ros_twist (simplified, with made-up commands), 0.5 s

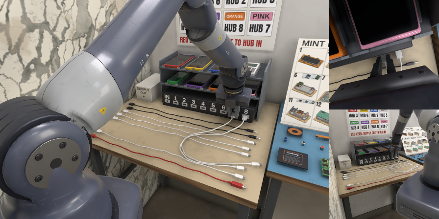R 563 -380 36, 27 -13 -95, -42 -91 0, 15. Base. Camera -161 -203 471, 87 10 -49, 7 -100 -7

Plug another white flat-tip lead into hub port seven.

twist: {linear: {x: 0.000, y: -0.001, z: -0.001}, angular: {x: -0.01, y: 0.00, z: 0.00}}
gripper: {position: 0.030}
cmd_vel: {linear: {x: 0.001, y: 0.000}, angular: {z: 0.000}}
